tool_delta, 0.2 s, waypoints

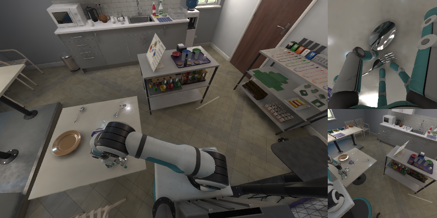R -387 929 181, 0 100 0, -70 0 -71, 42, tips 0 -29 146, 113 -37 129, 17 23 146, -17 23 146, -113 -37 129. Base. Head -5 54. Camera 947, 0 81 59, 100 0 0

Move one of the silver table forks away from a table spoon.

R501499507500500500501t500500500i500500500m500501500r500501500l500500500
